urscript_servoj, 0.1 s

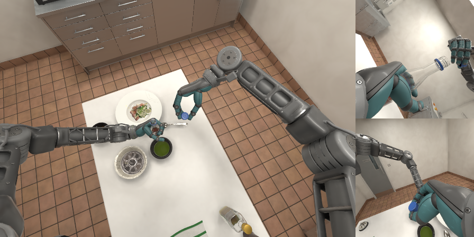R joints 70 21 -78 75 129 -83 -28, 420 25 477, -73 0 -69, -2 100 3, 15, tips 14 32 124, 21 65 125, 4 58 124, -12 58 122. L joints 49 52 -109 87 38 50 107, 392 103 304, -28 -96 6, -95 29 8, 1, tips 14 -13 124, 20 -29 98, 6 -30 89, -9 -30 87. Torso joints 742. Base. Head 11 69. Camera 215 11 980, 35 7 -93, 20 -98 0
servoj([1.2199, 0.3740, -1.3688, 1.3150, 2.2494, -1.4488, -0.4855]) # right
rq_move(215) # right
set_thumb([0.014, 0.032, 0.124]) # right
set_index([0.021, 0.065, 0.125]) # right
set_middle([0.004, 0.058, 0.124]) # right
set_ring([-0.012, 0.058, 0.122]) # right
servoj([0.8619, 0.9029, -1.9090, 1.5216, 0.6648, 0.8793, 1.8747]) # left
rq_move(253) # left
set_thumb([0.014, -0.013, 0.124]) # left
set_index([0.020, -0.029, 0.098]) # left
set_middle([0.006, -0.030, 0.089]) # left
set_ring([-0.009, -0.030, 0.087]) # left
set_torso([0.742])
set_base([0.000, 0.000, 0.0000])
set_head([0.1998, 1.2016])

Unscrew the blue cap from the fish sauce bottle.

rq_move(255) # right
set_thumb([0.020, 0.058, 0.113]) # right
set_index([0.020, 0.044, 0.117]) # right
set_middle([0.005, 0.057, 0.124]) # right
servoj([0.7530, 0.9679, -1.8282, 1.5853, 0.8407, 0.8508, 1.6837]) # left
rq_move(255) # left
set_thumb([0.013, -0.016, 0.125]) # left
set_index([0.020, -0.025, 0.094]) # left
set_middle([0.006, -0.029, 0.086]) # left
set_ring([-0.008, -0.030, 0.082]) # left
set_base([0.000, 0.000, -0.0005])
